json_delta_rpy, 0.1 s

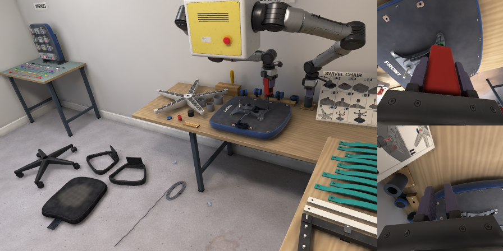R 397 -330 817, -1 0 -100, -100 -2 1, 18. L 337 -100 880, -1 0 -100, -52 -86 1, 42. Base. Camera -1225 -672 1640, 67 53 -52, 55 -82 -14

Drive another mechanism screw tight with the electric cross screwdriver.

{"left": {"grip": 0.34}}
